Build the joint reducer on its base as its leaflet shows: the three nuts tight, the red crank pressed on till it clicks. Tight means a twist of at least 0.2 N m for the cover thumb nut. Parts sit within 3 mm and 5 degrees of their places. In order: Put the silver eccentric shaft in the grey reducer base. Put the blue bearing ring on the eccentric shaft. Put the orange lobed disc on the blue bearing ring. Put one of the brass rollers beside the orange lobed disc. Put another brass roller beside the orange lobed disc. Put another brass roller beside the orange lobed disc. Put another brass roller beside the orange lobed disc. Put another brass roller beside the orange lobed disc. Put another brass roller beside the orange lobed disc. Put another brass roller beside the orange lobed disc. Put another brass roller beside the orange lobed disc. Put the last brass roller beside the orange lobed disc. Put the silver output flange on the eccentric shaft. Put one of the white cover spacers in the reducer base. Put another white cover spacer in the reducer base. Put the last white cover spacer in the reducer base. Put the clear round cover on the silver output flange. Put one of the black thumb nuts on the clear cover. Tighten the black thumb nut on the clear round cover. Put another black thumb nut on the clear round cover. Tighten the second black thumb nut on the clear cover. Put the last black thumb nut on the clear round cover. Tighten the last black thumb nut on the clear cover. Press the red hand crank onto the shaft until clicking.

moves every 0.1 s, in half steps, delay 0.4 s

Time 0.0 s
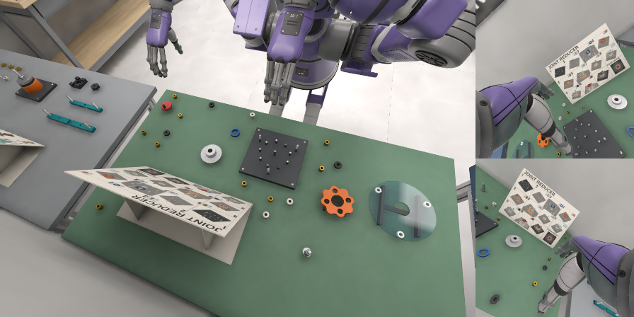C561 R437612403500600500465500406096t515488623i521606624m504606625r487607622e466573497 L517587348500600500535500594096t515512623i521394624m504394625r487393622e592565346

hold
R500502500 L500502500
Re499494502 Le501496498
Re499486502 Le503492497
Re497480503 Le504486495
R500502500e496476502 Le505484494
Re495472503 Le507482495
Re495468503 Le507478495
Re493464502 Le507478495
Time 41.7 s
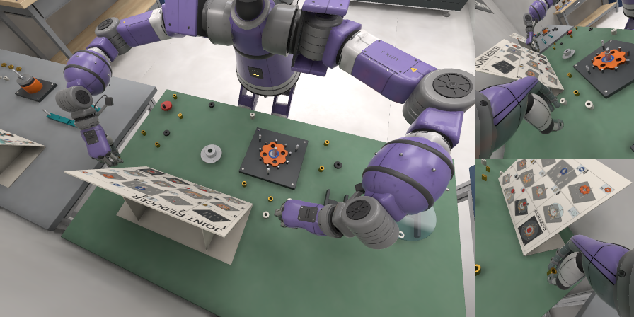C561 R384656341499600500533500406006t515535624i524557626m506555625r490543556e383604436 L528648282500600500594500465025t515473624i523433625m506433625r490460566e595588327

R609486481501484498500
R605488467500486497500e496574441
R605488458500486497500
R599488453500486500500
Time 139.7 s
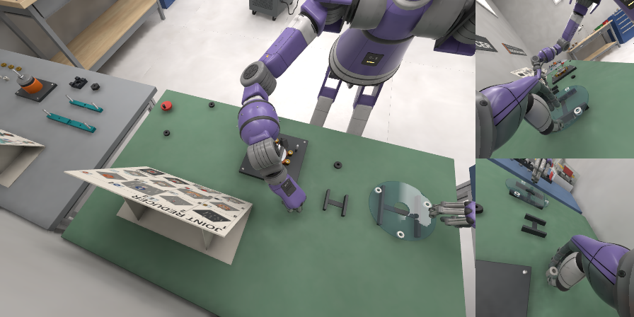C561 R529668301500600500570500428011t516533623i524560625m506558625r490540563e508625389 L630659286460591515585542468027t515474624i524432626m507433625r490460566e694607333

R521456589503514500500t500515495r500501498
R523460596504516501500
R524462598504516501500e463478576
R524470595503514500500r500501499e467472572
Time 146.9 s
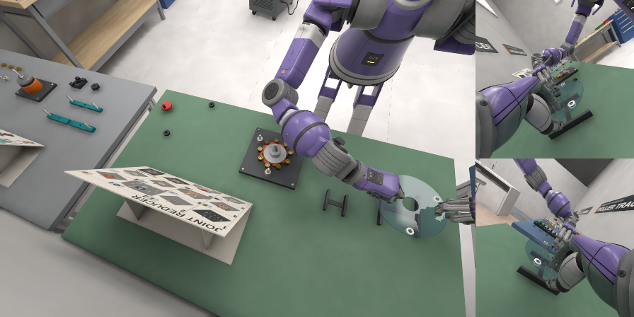C561 R591652301539591485585458468019t515527624i523561624m506561624r490542560e525634380 L628652288461591514585542468019t515474624i523441624m506439624r490459561e696607334

R418500548 L409500551
R416500549m500499500 L407500552
R416500549e457488558 L407498552
R416502549e460484558 L407498552
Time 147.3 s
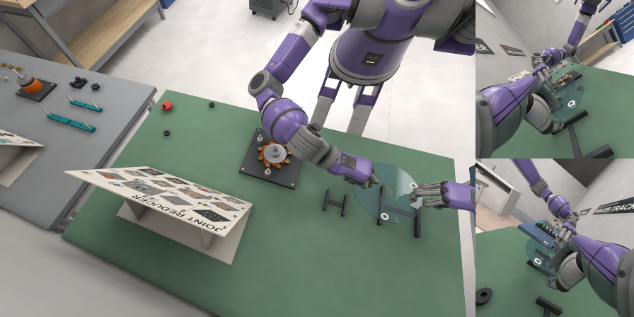C561 R574649311539591485585458468018t515528624i523561624m506561624r490541561e514633389 L611649297461591515585541468019t515474624i523441624m506439624r490459561e696606334

R414502550 L406500554
R416500549t501509498 L409500553e455500479
R416500549501500498500t501508498i500501500m500501500 L408500555r500500501e450496478
R416500549t501509498 L407498552e445496478
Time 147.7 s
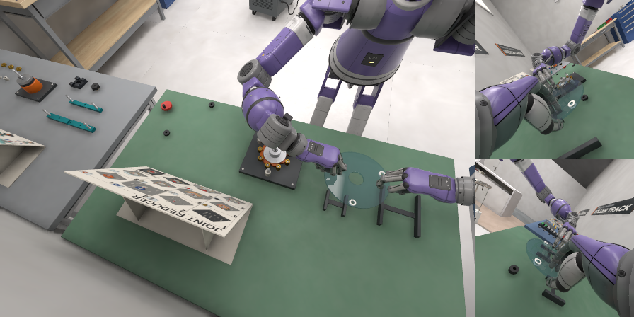C561 R556649321539591485585458468018t515528625i523561624m506561624r490541561e505632401 L593649307461591515585542468019t515474624i523441624m506439624r490459561e691608331

R414500550 L406498554
R416502549t501511498i500499500m500499500 L407498552
R418502548t501512497 L409498551
R418500548t501513496i500498499m500498499r500500499 L410500552e424488484
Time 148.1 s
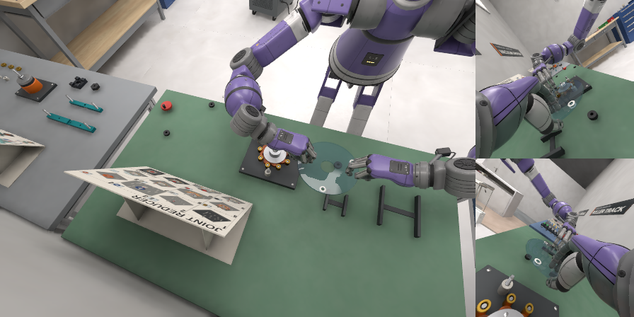C561 R537649331539591485585458468019t515527625i523561624m506561624r490541561e498629413 L574650317461591515585542468019t515474624i523441624m506439624r490459561e682608327

R420500547t501514496i500498499m500498499 L411498550
R425502544 L417500547
R439508537t501511497r500500499 L431504540
R462518523t501507499i500502501m500502501 L454516529
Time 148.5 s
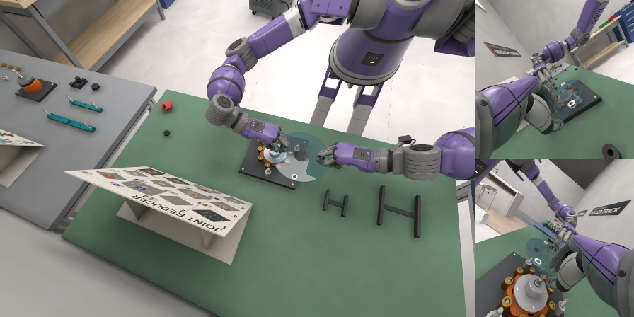C561 R519650341539591485585458468018t515527625i523560624m506561624r490541561e494625423 L556650327461591515585542468019t515474624i523441624m506439624r490459562e668608323

R487528509r500500501e500500500 L477526514
R499522502 L490520505
Rt501510498m501500500
Rm500499500
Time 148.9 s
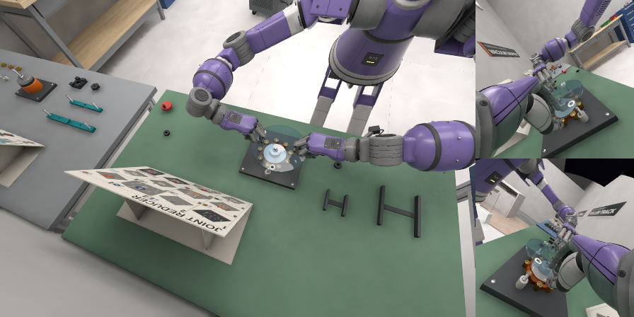C561 R504651350539591485585458468016t515528624i523559624m506560623r490541559e492622428 L540651336461591515585542468020t515474624i523441624m506439624r490459562e653606321

hold
hold
Rt501511498i500499500
Rt501512497m500499499 L497500503
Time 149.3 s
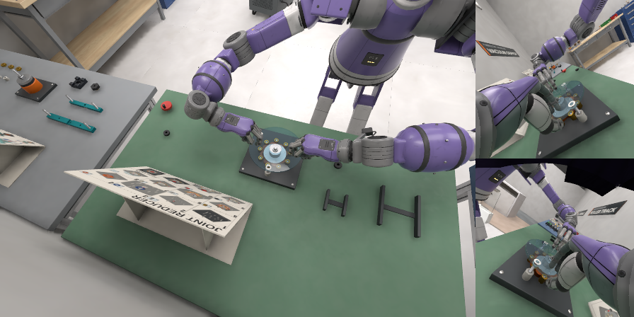C561 R502654351539591485585458468019t515527625i523561625m506561624r490541561e492622428 L539654337461591515585542468019t515474624i523441624m506439624r490459562e650609322

R506506500r500500499 L497504503
R506512500t501513496i500499499 L497510503
R507516498m500499500 L497514503
R505516497t501509498i500501500m500501501 L497514503
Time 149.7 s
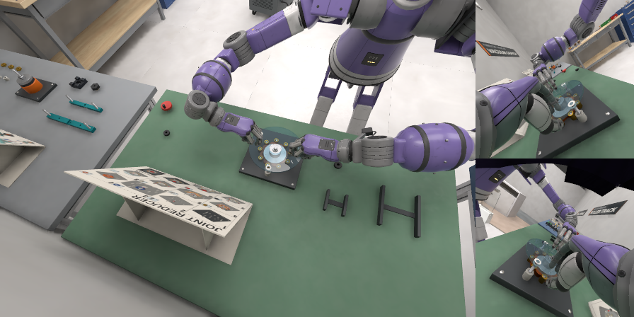C561 R502654351539591485585458468019t515527625i523561625m506561624r490541561e492622428 L539654337461591515585542468019t515474624i523441624m506439624r490459562e650609322

Rt501508499m500502501r500500501 L497508503
R506504500
R506500500500498500500t501509498
Rr500500501
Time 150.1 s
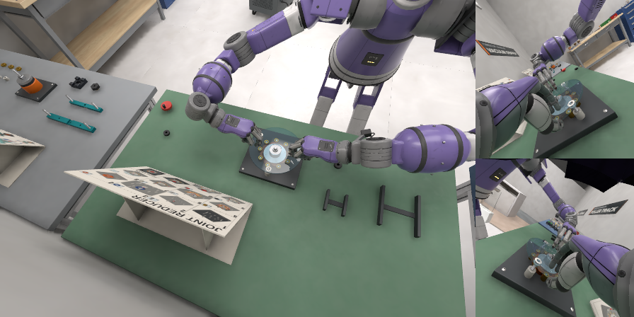C561 R502657351539591485585458468017t515528624i523560624m506560623r490541560e492622428 L539657337461591515585542468019t515474624i523441624m506439624r490459562e650610322

hold
L497500503
L497504503
L496510502e497500500
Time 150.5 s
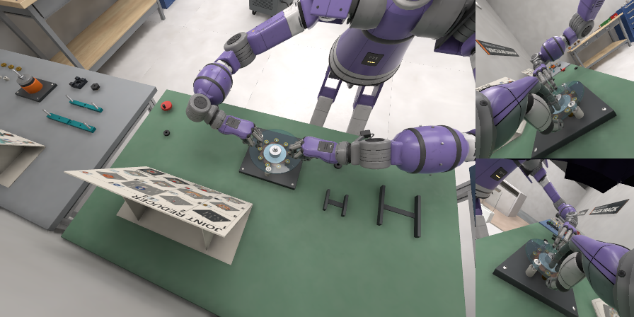C561 R503658351539591485585458468020t515527625i523561624m506561624r490541561e493623427 L539658337461591515585542468019t515474624i523441624m506439624r490459562e650611323

R504504498 L496512502e497502500
R504510498 L496512502
R504514498 Lt501493499i500498501m500498501r500501501
R504512498t501509498 L499502502t500498500i501494501m500495501r500501503
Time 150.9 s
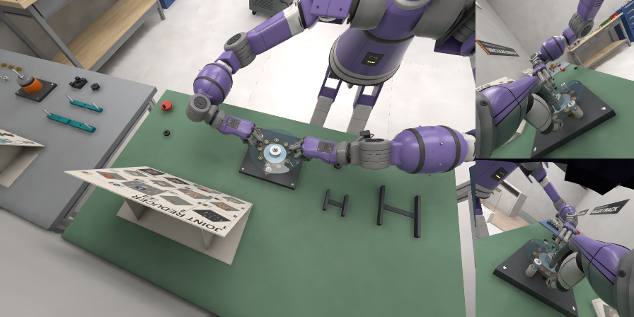C561 R503658351539591486585458468019t515527625i523561624m506561624r490541561e493623427 L539658337461591515585542468019t515474624i523441624m506439624r490459562e650611323

R504508498t501506498i500502500m500502500r500499501 L507498498t500501500i501491501m500493501r500501504
R503502500t500501500i501505501m500505501r500499503 L515496495500498500500
R495500503t500498500i501507501m500507501r500499504 L515482495
R486496507t500497500r500500504 L514466496500498500500t500501500i500498500
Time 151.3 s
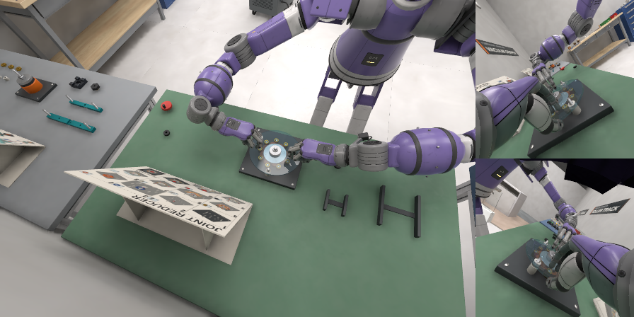C561 R502660351539591486585458468019t515527625i523561624m506561624r490541561e493624427 L539661337461591515585542468020t515474624i523441624m506438624r490459562e650612323

R486482507r500500502 L528458495498494496500t500503500i500496500m500497500
R491466508i500502500 L550462491496488489500
R481464526502504504500t500497500i500504500m500503500 L576470486496482483500e553394491
R465474546505508510500 L589480482496478480500e557382499
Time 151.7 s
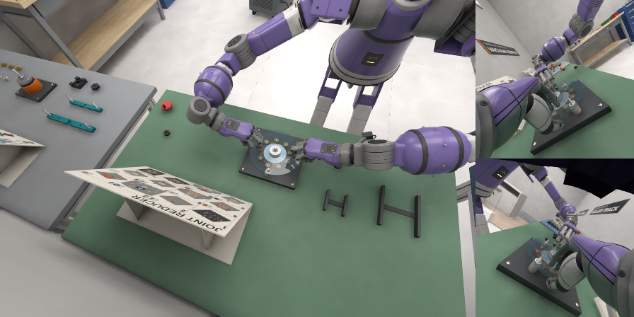C561 R502661351539591486585458468026t515526624i524567625m506567625r490540565e493624427 L541658336461591514585542469028t515475624i524432625m506431625r490460566e652611322

R451488566505512512500 L596486480496474480500t500501500
R445502576507514514500 L597492483497476479500e562424517
R439508580507514517500e491436574 L599490480498476477500
R441512581510514516500 L599494480500474476500
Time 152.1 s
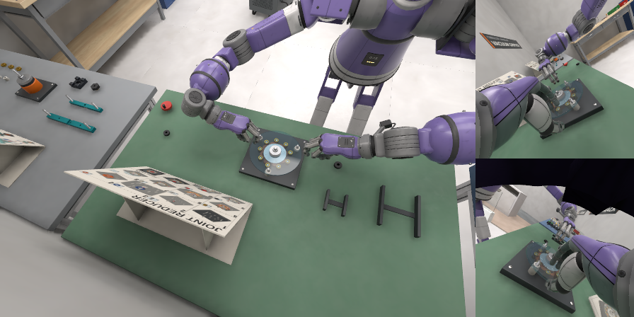C561 R498655355537592485585460466032t515524624i524571625m506570625r490540566e492621429 L554651334467594508591534477034t515477624i524428625m506429625r490460566e660596320

R438512581510514516500 L596494480498474477500
R441516581508514515500 L589498482500478479500
R439514580508514515500 L578496483501480480500
R439514580511514515500 L567496484503482484500e554512526
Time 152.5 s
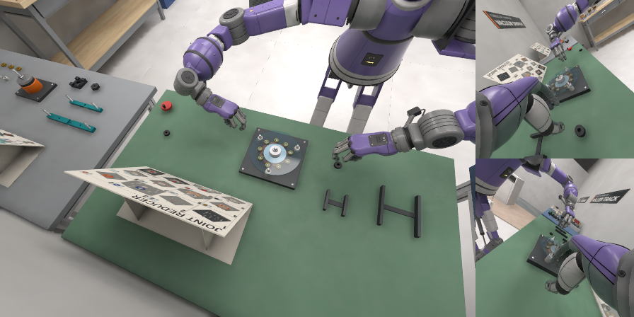C561 R487655369527595486585470458035t515522624i524572625m506571625r490540566e489611444 L572650330479598502597521491035t515478624i524428625m506429625r490460566e674578323

R440512578511512515500 L551498486502486486500e541516520
R443512575511512515500 L539500492502490489500e529506515
R449512565509512513500e503478508 L520498496
R456510557508510509500e504496511
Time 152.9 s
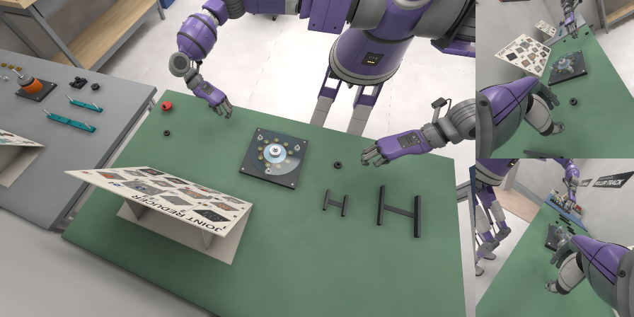C561 R472658388513599491582484446035t515522624i524572625m506571625r490540566e488592453 L594648326494600499599506510035t515478624i524428625m506429625r490460566e689574330

R468510543508508507500
R475506532506506505500
R488502516
hold
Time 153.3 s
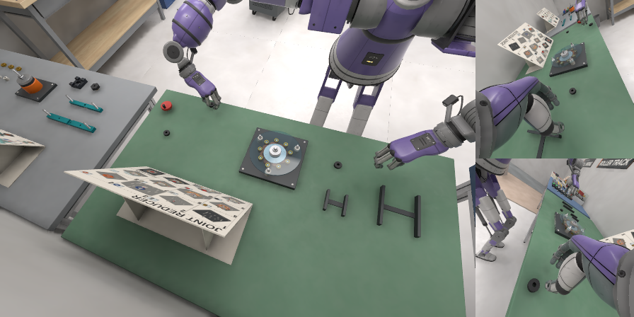C561 R460661403503600497578496438035t515522624i524572625m506571625r490540566e489581454 L601648324500600500599500516035t515478624i524428625m506429625r490460566e696576333

R500500500
hold
R503502500
R513514500
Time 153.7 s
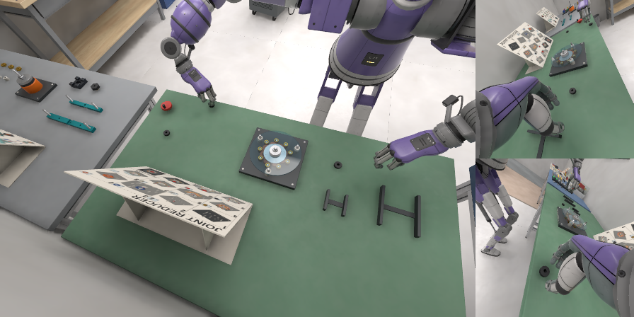C561 R455662409500600500576500435035t515522624i524572625m506571625r490540566e489581455 L601648324500600500599500516035t515478624i524428625m506429625r490460566e696577333

R521526500t500503500i500497500m500497500
R517534502t500506500i500495500m500495500
R507534501i500495500
R500522500t500505500i500495500m500495500
R498508499t500504500i500495500m500495500
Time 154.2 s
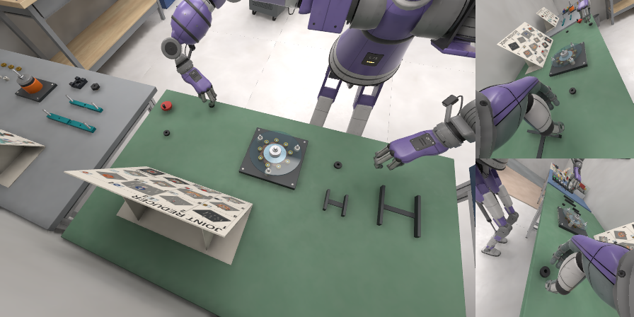C561 R456663409500600500576500435035t515522624i524572625m506571625r490540566e489581455 L601648324500600500599500516035t515478624i524428625m506429625r490460566e695577333

Rt500504500i500495500m500495500
Rt500499500i500494500m501500500
Rt501505499i499498499m500498499
Rt502515495i498494498m500493497r500500498
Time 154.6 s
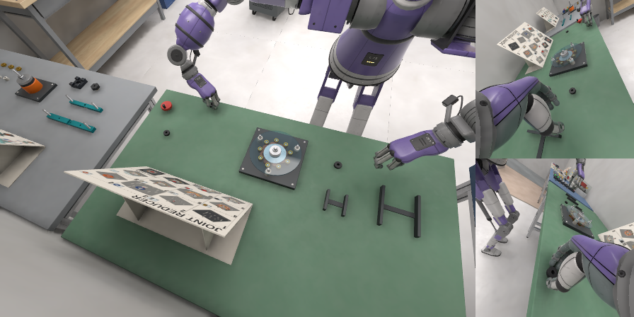C561 R458669409500600500576500435024t515528624i524567625m506566625r490540566e489583455 L601648324500600500599500516035t515478624i524428625m506429625r490460566e695577333

Rt502520493i498494497m499491496r500500497
Rt501515495m500493497
Rt501516495i499491497m500492496r500500497
Rm500492497r500500497
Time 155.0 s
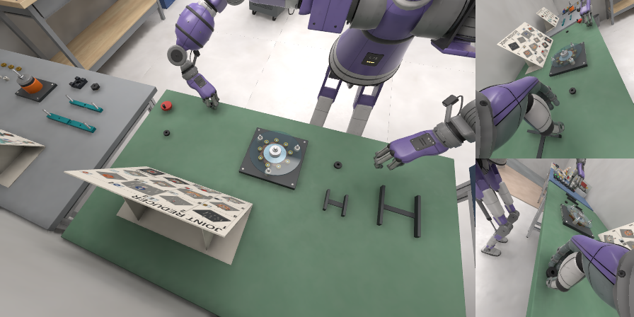C561 R459669409500600500576500435021t515528625i524563626m506564626r490540566e489583455 L601648324500600500599500516035t515478624i524428625m506429625r490460566e695577333

Ri499492498
Rr500500497
R500496500
R503480497
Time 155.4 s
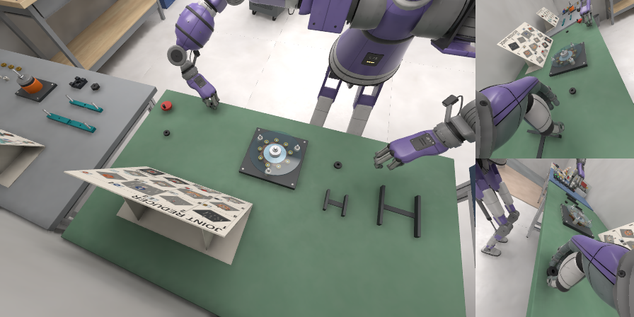C561 R458669409500600500576500435018t515531624i524563625m506563625r490540563e489583455 L601648324500600500599500516035t515478624i524428625m506429625r490460566e695577333

R508464488500502500500r500501498e506474508
R524458466500504500500e506474511
R538462443500506500500e506480511
R549470426500508500500t501517495i498491497m500491496r500501499
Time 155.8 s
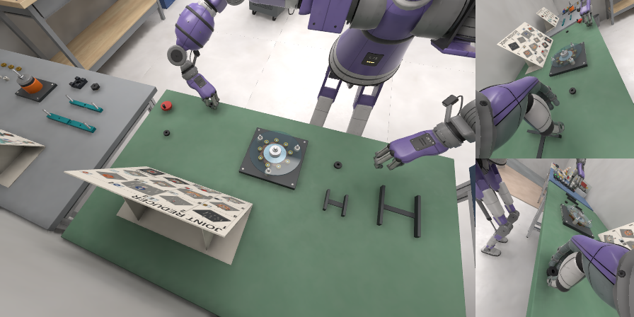C561 R458669409500600500576500435018t515531624i524563625m506564625r490540559e489583455 L601648324500600500599500516035t515478624i524428625m506429625r490460566e695577333

R556476414500510500500r500501499
R560482409500512500500t502518494m500490496
R561484408498512499500t502521493i498490497m499489496r500501499
R560484409498512499500t503523491i498489496m499488495
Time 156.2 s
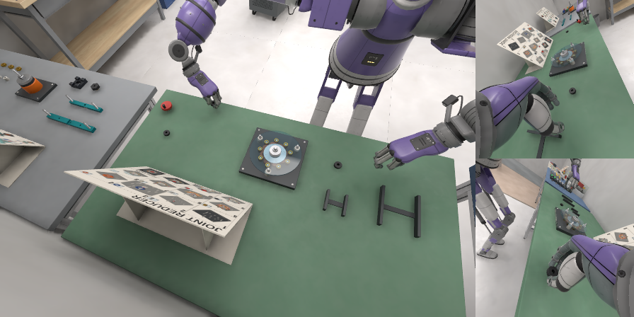C561 R463661402500600500574500433018t515531624i524563625m506563625r490541557e490578457 L601648324500600500599500516035t515478624i524428625m506429625r490460566e695576333

R560484406498510499500
R563484406498510499500
R559486411500512500500t502522492i498488496
R556484411500512500500
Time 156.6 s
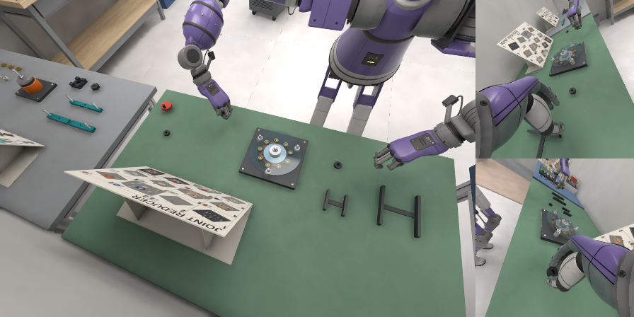C561 R476657384500600501569500427017t515531624i524563625m506563625r490543556e490579456 L601648324500600500599500516035t515478624i524428625m506429625r490460566e695576333

R557484407499512502500
R561484405499512502500
R560484409500512500500
R557486412498512499500
